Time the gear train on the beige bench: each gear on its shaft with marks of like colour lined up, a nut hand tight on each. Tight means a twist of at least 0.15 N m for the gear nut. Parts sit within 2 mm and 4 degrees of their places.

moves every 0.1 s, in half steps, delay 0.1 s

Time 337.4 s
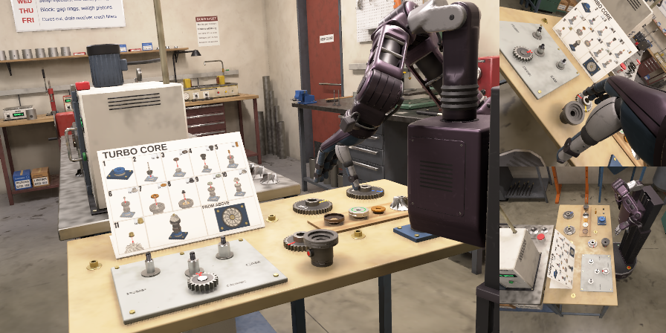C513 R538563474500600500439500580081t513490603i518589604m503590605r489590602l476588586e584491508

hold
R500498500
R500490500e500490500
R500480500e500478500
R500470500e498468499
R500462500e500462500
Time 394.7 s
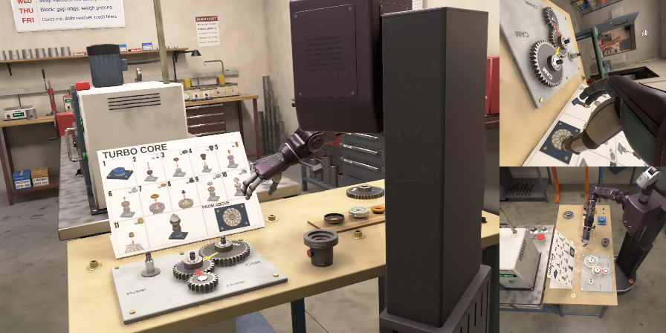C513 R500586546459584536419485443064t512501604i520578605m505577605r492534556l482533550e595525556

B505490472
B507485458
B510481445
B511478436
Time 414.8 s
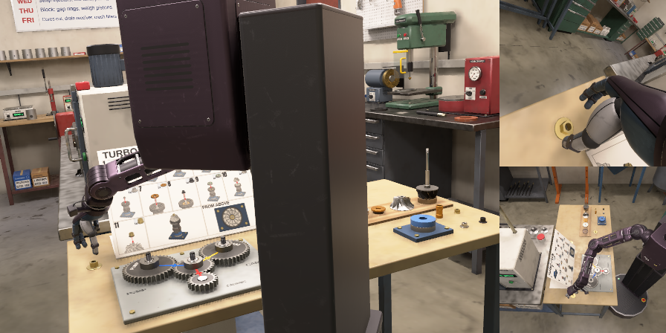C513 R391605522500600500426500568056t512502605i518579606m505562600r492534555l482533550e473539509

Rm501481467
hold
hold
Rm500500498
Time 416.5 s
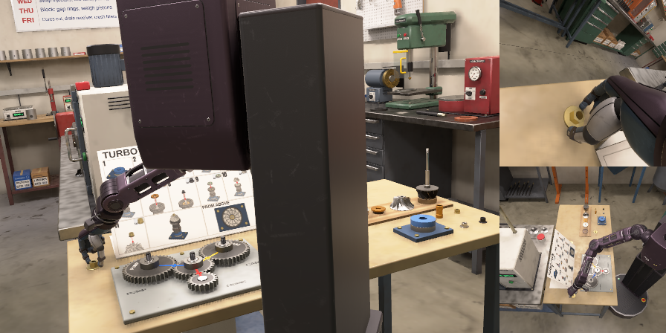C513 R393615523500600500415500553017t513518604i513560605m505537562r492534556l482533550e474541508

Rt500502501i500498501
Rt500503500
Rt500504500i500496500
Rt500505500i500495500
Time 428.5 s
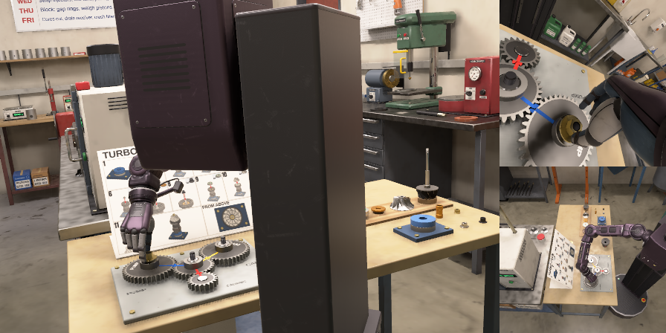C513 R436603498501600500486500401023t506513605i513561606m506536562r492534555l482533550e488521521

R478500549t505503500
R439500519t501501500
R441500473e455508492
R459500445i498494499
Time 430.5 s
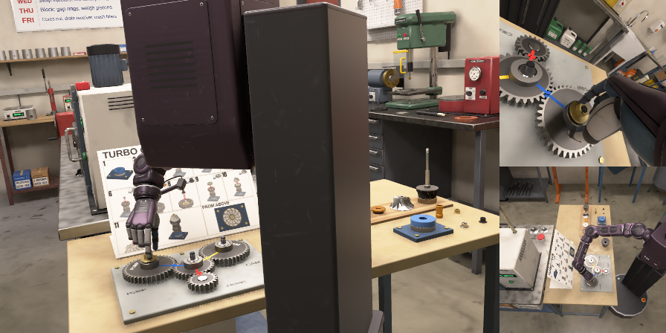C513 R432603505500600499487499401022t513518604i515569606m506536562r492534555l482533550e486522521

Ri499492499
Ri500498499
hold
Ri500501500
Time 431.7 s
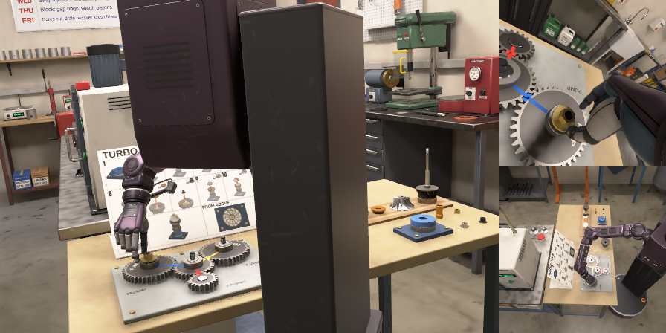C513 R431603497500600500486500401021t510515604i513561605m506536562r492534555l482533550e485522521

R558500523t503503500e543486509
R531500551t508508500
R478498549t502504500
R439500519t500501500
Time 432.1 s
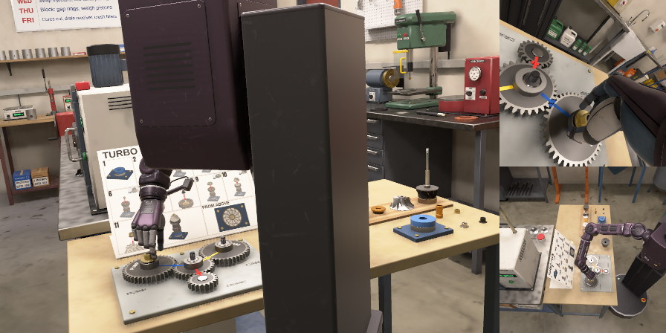C513 R437603505500600500486500401018t513518604i513562605m506536562r492534555l482533550e489521521

R441500473
R462498446i498494500
R520502448
R561500477i500499500
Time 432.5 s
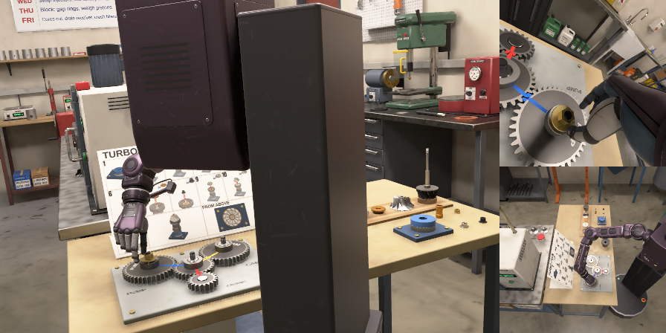C513 R429603498501600500486500401018t513518605i513562605m506536562r492534555l482533550e484523520

R560498522e541482510
R534498552t512505501e515488505
R478498549t505504500
R439502519t501501500
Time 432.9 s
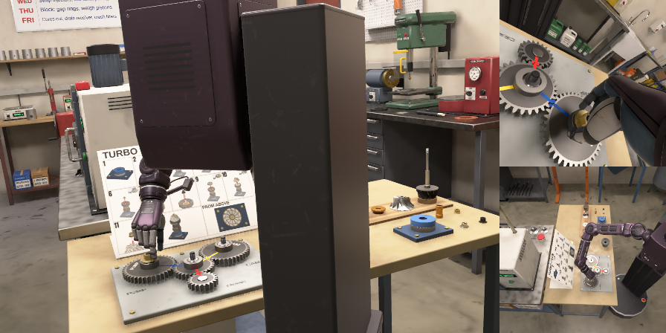C513 R438603504500600500486500401019t513517605i513561605m506536562r492534555l482533550e490520522

R441500473
R459500445
R520502448
R561500477
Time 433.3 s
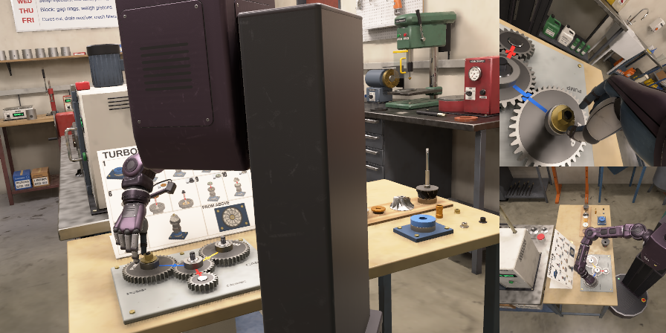C513 R429604498501600500486500401018t513518605i513561605m506536562r492534555l482533550e483523520

R560498522
R534498552t511505500e516490504
R480498547e475502497
R439500519t501501500e447514490
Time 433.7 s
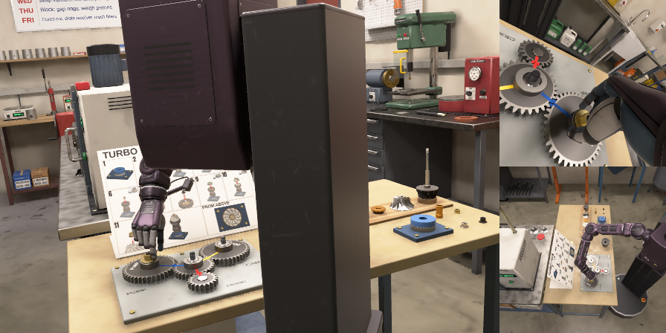C513 R438603504500600500486500401019t513517604i513561605m506536562r492534555l482533550e491520522

R441500473t499500500e457512491
R462500446
R520502448
R561498477
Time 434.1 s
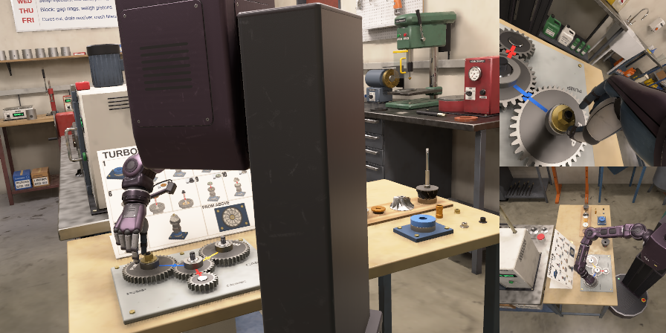C513 R429604498501600500486500401019t513518604i513561605m506536562r492534555l482533550e483522520

R560498522
R536500551t511505501
R478498549t505504500
R439500523t501501500
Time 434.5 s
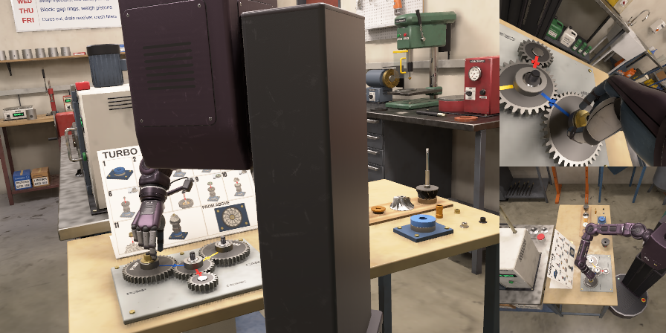C513 R438604504500600500486500401019t513517605i513561605m506536562r492534555l482533550e490520522

R447500490t499500500
R468498475i497493499
R508502474e508492505
R526502484i500499500
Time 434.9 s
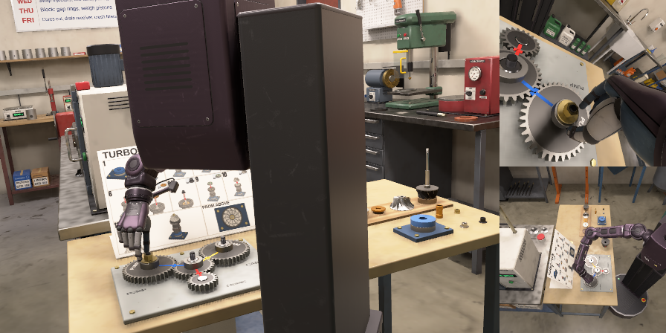C513 R430604502501600500486500401018t513518605i513561605m506536562r492534555l482533550e484523520

R521500492
hold
R501500497
hold
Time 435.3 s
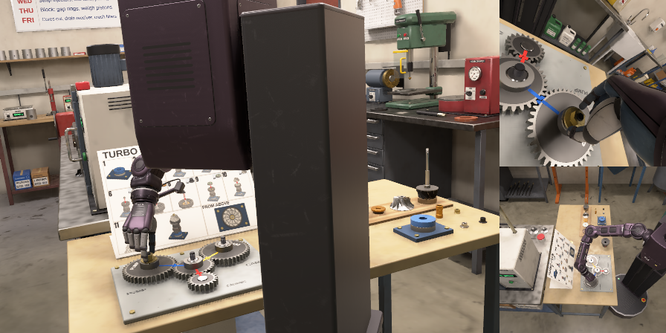C513 R434604501500600500486500401019t513517605i513561605m506536562r492534555l482533550e486521521

hold
hold
hold
R500500500
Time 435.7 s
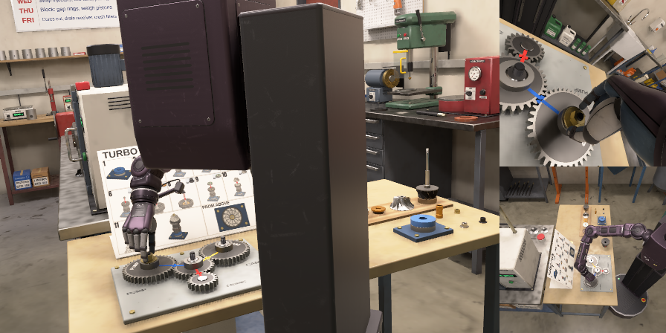C513 R434604501500600500486500401019t513517605i513561605m506536562r492534555l482533550e486521521

hold
hold
hold
R501498497500472500500t500505500i500495500
R501498497500444500500
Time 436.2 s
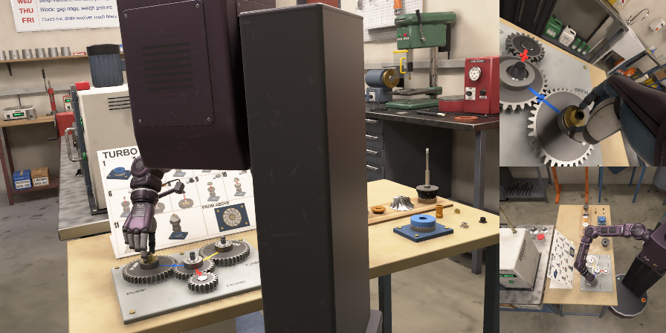C513 R434604501500600500486500401019t513517605i513561605m506536562r492534555l482533550e486522521

R498498497500430500500t500505500i500495500
R496500498500430500500t500505500i500495500e445504487
R499500498500430500500t500504500i500495500e439492488
R499498498500436500500t500504500i500498500e442482489
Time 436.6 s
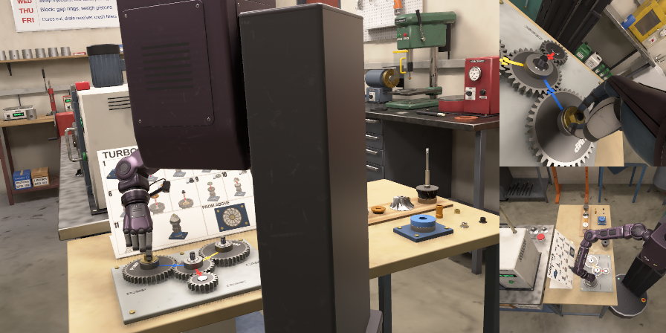C513 R433604501500600499537499407010t513524605i513556606m506536562r492534555l482533550e474523518

R502498499502460499500t500501499i500497499
R502498499502484499500t500508497i501491497m500500499r500500499l500500499e483488499
Rt501509497i502489497m500500498r500501498l500500498
Rt501511498i502488497m500500497r500500498
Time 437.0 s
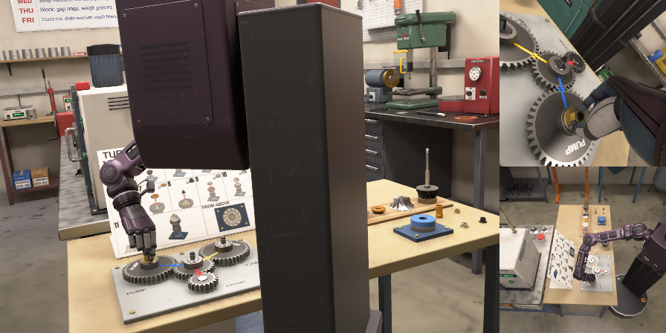C513 R433604501500600500558500419007t513525604i513554605m506536562r492534555l482533550e469520517

Rt501511497i502487496r500500498
Rt501512497i502486496m500500498r500500498l500501499
R501498497500502500500t501513496i502485495m500500498l500501499
R501498497500512500500t502514495l500501498e504492502
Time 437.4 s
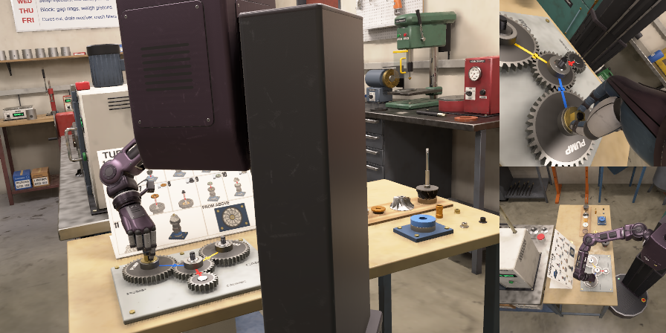C513 R434604501500600500558500419006t513526604i513553605m506537559r492534552l482533548e469520517

R501498497500524500500t502516495i503484494r500501499
R501498497500528500500t502517494i503483493m500500499e511492507
R501498497500530500500t503518494i504481493r500501499
R499498498500530500500t504519493m500500499
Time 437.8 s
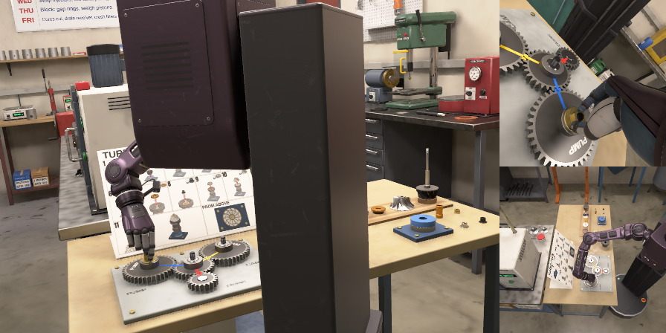C513 R434604501501600500544499410005t511526604i513552605m506537558r492535551l482534546e470519518

R499498498501530502500t505521492i502480492m500500499r500500499
R502498499501530502500i500479490l501500499
R502498499500530500500t506522491i501477489m500500499r500500499
R499498498500530500500t507524490
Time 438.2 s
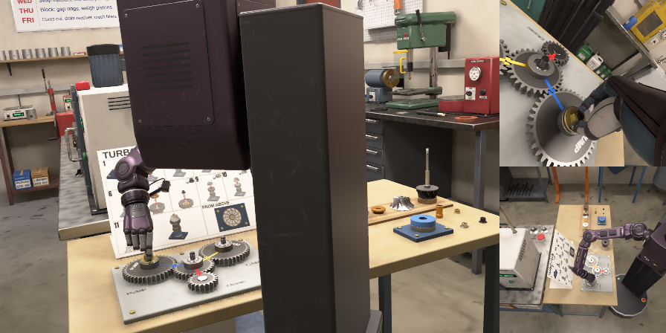C513 R434604501500600500524500403005t511527604i513552605m506537557r492535550l482534546e475518520

R499498498500530500500
R499498498500530500500t507526489i505475489m500501499r500500499
R499498498500532500500t508527488i505474488l500501499
R499498498501532502500t509528487i505474487m500500499
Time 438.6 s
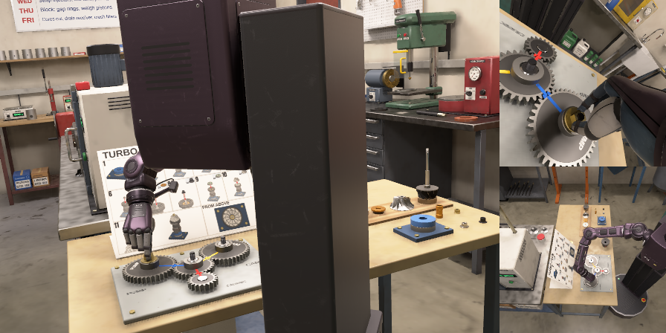C513 R434604501501600500499500400005t509527604i513552605m506537556r492535549l482534545e481518521

R497498499501528502500t510529486i505473486m500500499r500501499
R499498498500522500500t511530485i505472485
R499498498500516500500t512530485i505471484m500500499
R497498499500512500500t513531484i505470484l500500499
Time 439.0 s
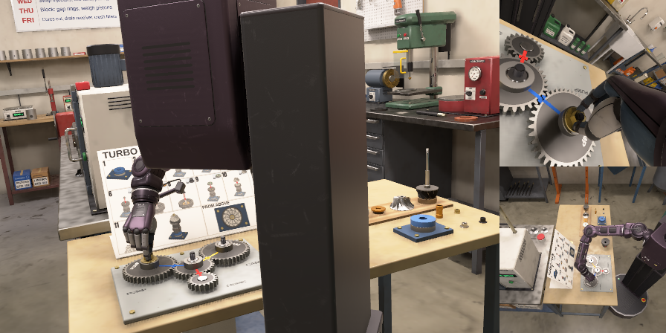C513 R434604501500600500483500402005t508527604i514552605m506537555r492536549l482535544e484517522

R497498499500510500500t514532483i506469483r500500499
R497498499501510502500t514533482i506469482m500500499
R497498499501510502500t514534481i506468482
R497498499500510500500t515535480i506468481
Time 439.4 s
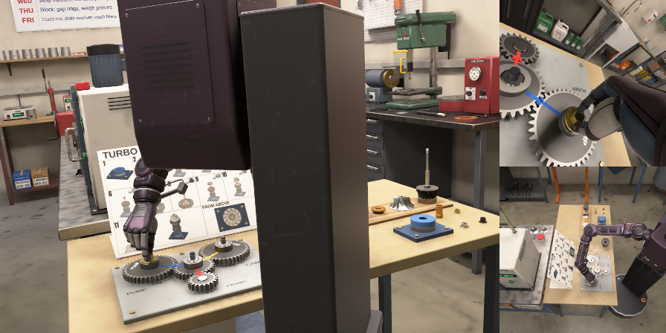C513 R434604501500600500477500403004t508527604i514552605m506537554r492536548l482535543e486517522

R497498499500512500500
R497498499500512500500
R497498499500510500500t517535480i506467481m500501499r499501499
R497498499501510502500
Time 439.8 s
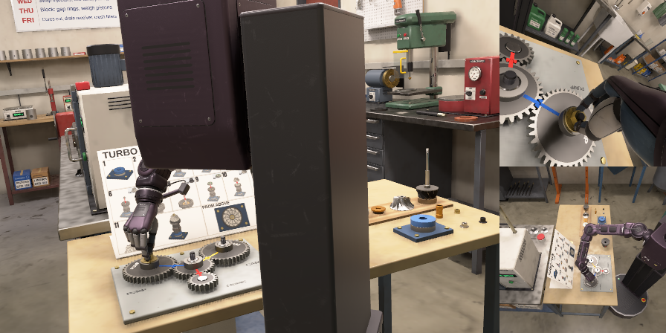C513 R434604501501600499470500405004t507528603i515552605m506537553r492536548l482535543e487517522

R499500498500500500500
Rt519535479i506468481
hold
hold
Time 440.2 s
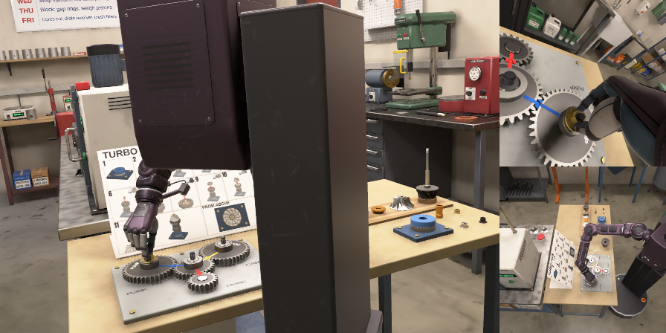C513 R434604501501600499470499405005t507528603i514551605m506538553r491536547l482535543e487517522

hold
R499498498t517534482i506469482
Rt509516495i501485495
R499496498t500499500i500501500
R499494498t500497500i500503500
R497492499t501496500i500504500
R499488498t503487500i500512500m500499503r500500501l500499502
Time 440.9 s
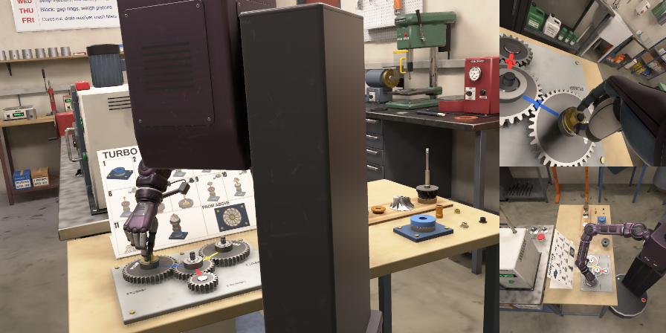C513 R434604501501600499469499405009t506525604i514555606m506538553r491536547l482535543e488517522

R501480497t505488500i499513499m500500505r500498505l500499503
R502470496503498501500t505492501i499509500m500500505r500499503
R502456496510490508500i499501500m499500505r500498505l501498503
R506444494517480516500m499499504r500500503l501499504
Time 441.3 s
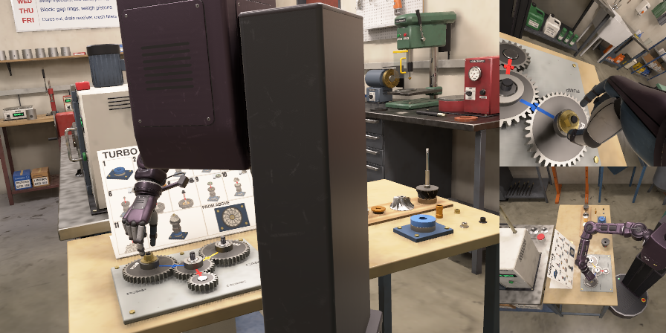C513 R434599501500600501470501404026t511514604i513567605m506538557r491535551l481534546e489515523

R510444494526476524500m500499504
R515452491535478530500m500499503r500500502
R521462485538480531500
R528472481536482528500
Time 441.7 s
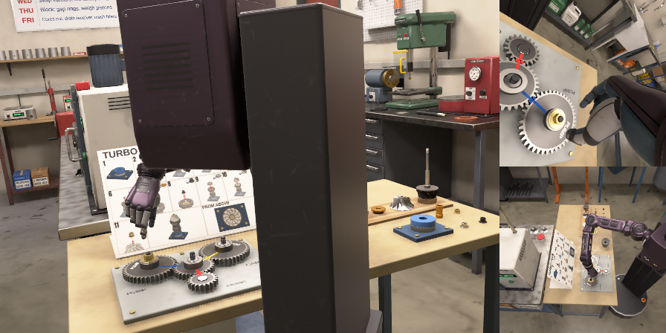C513 R436588500480596520484517403024t512514605i513564605m505537562r491535554l482533550e499507525

R532484480530484522500r500499501
R533494482523484514500
R527500486516488507500
R515500491508492502500
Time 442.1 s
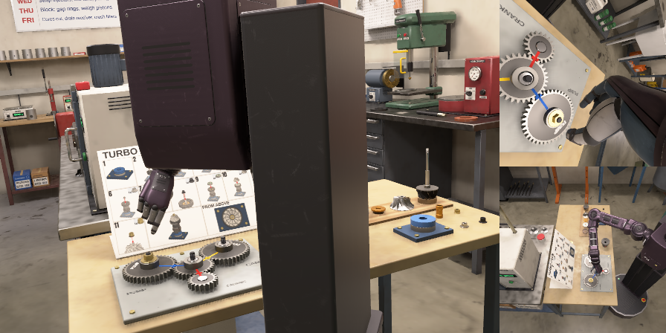C513 R442585497464586535492535407024t512514605i513564605m505536562r491534555l482533550e509504524

R506500494
hold
hold
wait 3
R499500498502500499500
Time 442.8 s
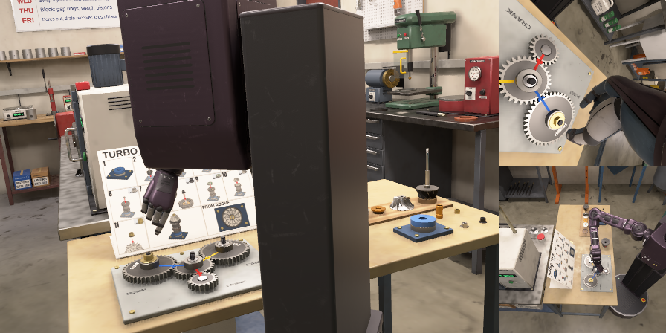C513 R443585496462585536494537407024t512514605i513564605m505536562r491534555l482533550e510503524

hold
R498500497
hold
hold
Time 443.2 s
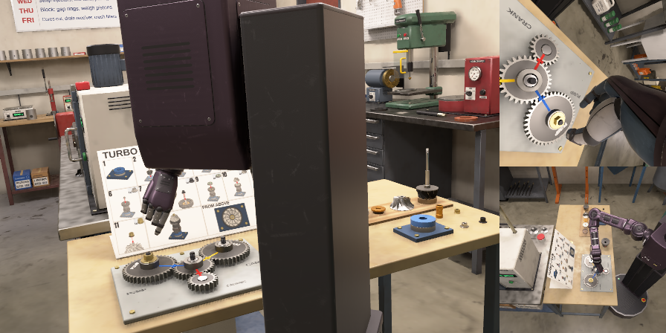C513 R443585496463585537494537407024t512514605i513564605m505536562r491534555l482533550e510504524

hold
B500497494
B500492484
B500486472
B499481461
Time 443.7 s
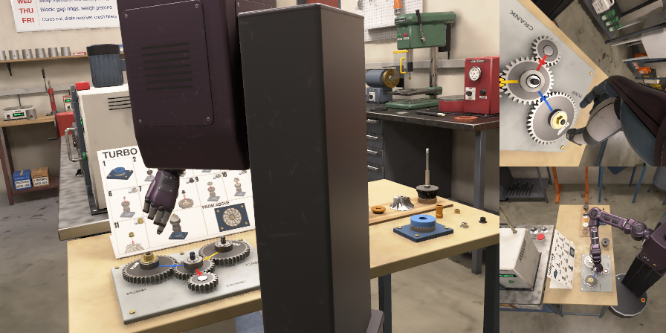C513 R445585498464585538492538408024t512514605i513564605m505536562r491534555l482533550e513504525

B499476451
B498472443
B498468434
B498466428
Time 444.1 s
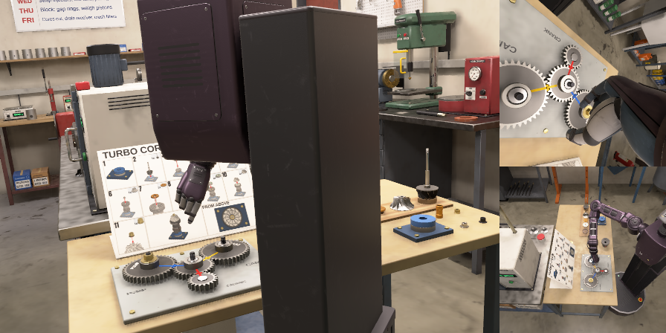C513 R463585513469585542480537410024t512514605i513564605m505536562r491534555l482533550e534504530

B498463423
B497462421
B497461420
B497462421
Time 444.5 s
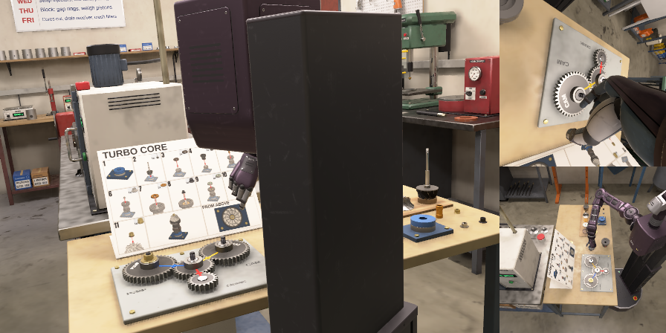C513 R496585531479585548460537416024t512514605i513564605m505536562r491534555l482533550e568504531

B497463424
B497466429
B498469435
B498472442
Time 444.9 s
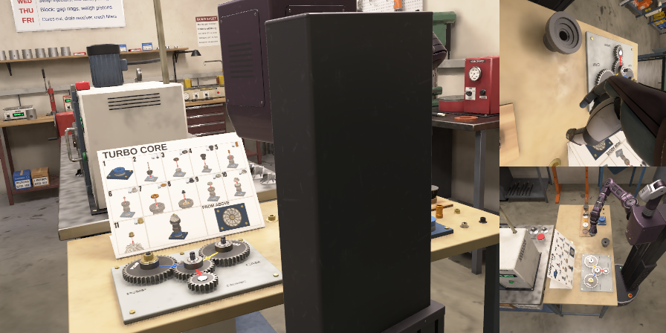C513 R536585541492585552440537429024t512514605i513564605m505536562r491534555l482533550e610504523

B499476451
B499481461
B500487473
B500493484
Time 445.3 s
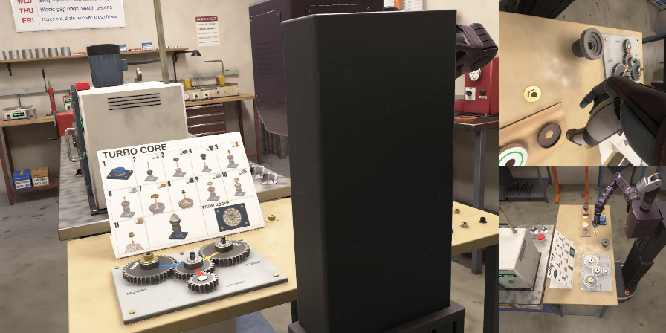C513 R558585543498585552432537437024t512514605i513564605m505536562r491534555l482533550e624504517

hold
hold
hold
hold
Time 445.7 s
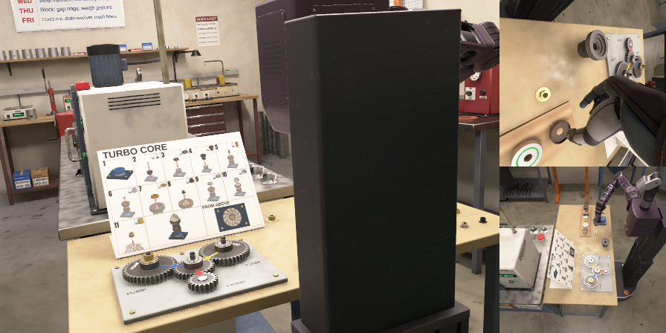C513 R561585543500585552430537439024t512514605i513564605m505536562r491534555l482533550e628504515

hold
R500510498496498499500
R499522496492496498500
R501534496480494497500
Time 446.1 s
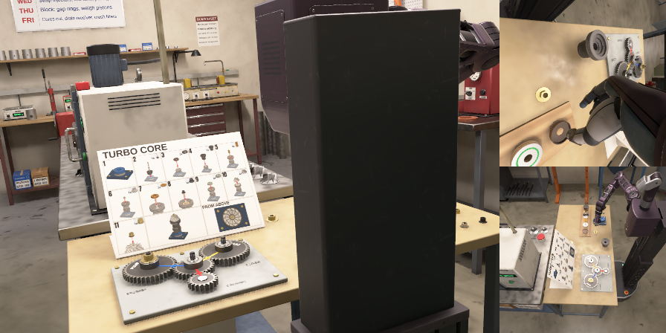C513 R562585543500586551431537438024t512514605i513564605m505536562r491534555l482533550e628504515

R503542495466494496500
R505546497454494495500
R504546499450494496500
R500544498451492499500
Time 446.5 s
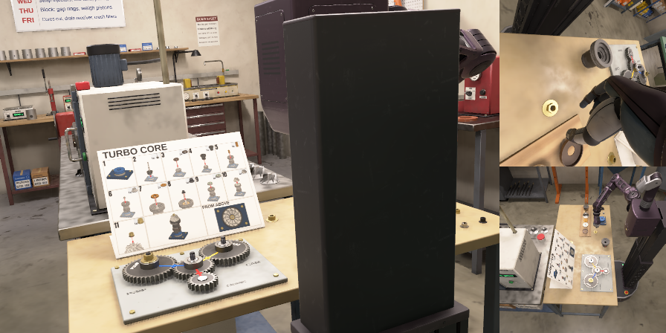C513 R563594541500595531434523428024t512514605i513564605m505536562r491534555l482533550e623508521

R501544494459492500500
R499536494473494500500
R499526494488496499500
R501514496496498499500
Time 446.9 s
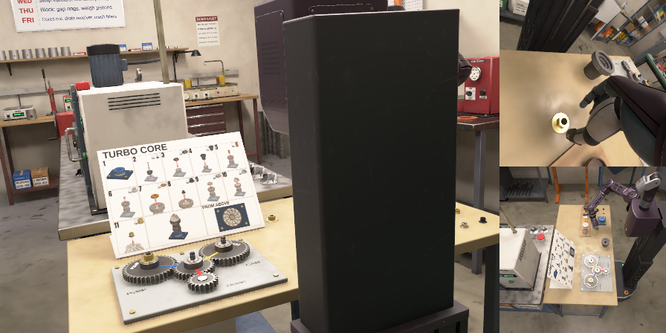C513 R563604540500600502438501421024t512514605i513564605m505536562r491534555l482533550e614515528

hold
hold
hold
hold
R496508499500498500500t501501500
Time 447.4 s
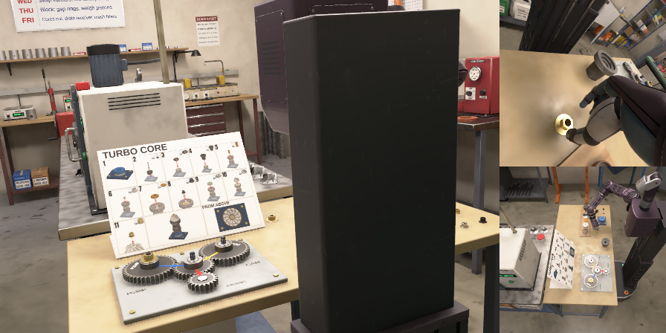C513 R564605539500600500439500421024t512514605i513564605m505536562r491534555l482533550e612517529

R494520499500494500500t501510498i500491498m500500499r500500499
R494532501500492500500t501503500i500497500m500501500r501500500
R494538501500494498500t501513498i501487498m500500499r500500499l500500499
R496536499500496498500t500498501i500502501m500500501r500500501l500500501
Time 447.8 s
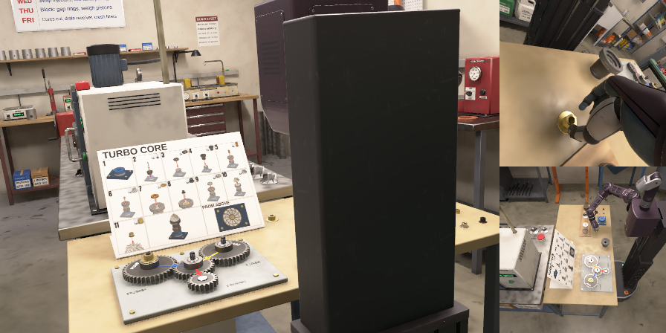C513 R563611540500600500442499418016t513519604i513559605m505537562r492534555l482533550e610520530

R498528500e485514505
Rl500500501e491504504
R498502500i499503500
hold
